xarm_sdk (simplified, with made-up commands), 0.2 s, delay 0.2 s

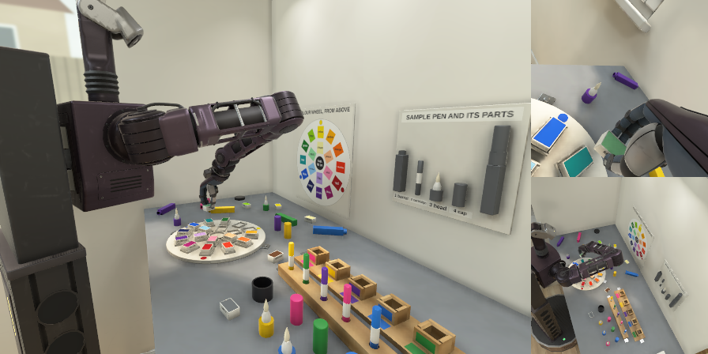R 363 51 76, 0 0 -100, 3 100 0, 19, tips 13 24 104, 19 56 105, 5 55 105, -8 35 48, -18 34 44. Base. Camera -186 -688 349, 74 64 -19, 65 -76 -1
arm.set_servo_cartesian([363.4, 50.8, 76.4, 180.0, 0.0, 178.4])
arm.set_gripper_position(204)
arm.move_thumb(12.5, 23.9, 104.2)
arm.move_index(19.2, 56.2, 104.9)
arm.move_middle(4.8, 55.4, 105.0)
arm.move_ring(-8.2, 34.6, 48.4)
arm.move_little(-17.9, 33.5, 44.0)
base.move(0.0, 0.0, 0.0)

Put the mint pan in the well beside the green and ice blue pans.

arm.set_servo_cartesian([352.5, 3.4, 74.2, 180.2, 0.0, 197.1])
arm.set_gripper_position(49)
arm.move_thumb(12.7, 37.0, 100.2)
arm.move_index(18.5, 49.8, 103.1)
arm.move_middle(4.6, 47.7, 102.0)
arm.move_ring(-8.2, 34.6, 48.3)
arm.move_little(-17.7, 34.0, 43.7)
base.move(-0.2, 0.0, 0.0)
